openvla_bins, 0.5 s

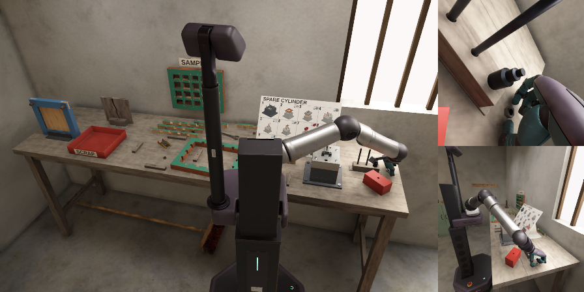R 845 126 1600, 36 79 51, 9 -57 82, 16, tips 17 25 106, 17 69 107, 6 44 74, -10 40 66, -21 39 60. Base. Camera 1055, -5 -82 -57

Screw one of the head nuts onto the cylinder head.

128 129 129 128 128 128 26 129 131 128 128 125 128 128 128 128 128 128 128 128 128 128 128 128 128
